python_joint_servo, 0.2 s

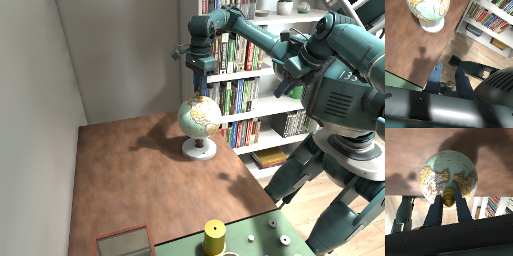R joints 127 53 -111 108 -67 92 38, 418 -241 258, 1 0 -100, 23 -97 0, 23. L joints 115 28 -72 131 -70 72 36, 247 -27 318, 12 -46 -88, -97 -26 1, 26. Torso joints 317. Base. Camera 704 518 616, -27 -80 -53, -95 32 -1
right.servo_j([2.210, 0.920, -1.936, 1.886, -1.172, 1.605, 0.666])
right.gripper.move(0.023)
left.servo_j([2.007, 0.482, -1.257, 2.287, -1.214, 1.260, 0.625])
left.gripper.move(0.026)
torso.move(0.317)
base.move(0.000, 0.000, 0.000)

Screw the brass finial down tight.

right.servo_j([2.269, 0.911, -2.010, 1.893, -1.146, 1.565, 1.184])
right.gripper.move(0.000)
left.servo_j([2.008, 0.482, -1.258, 2.287, -1.216, 1.260, 0.626])
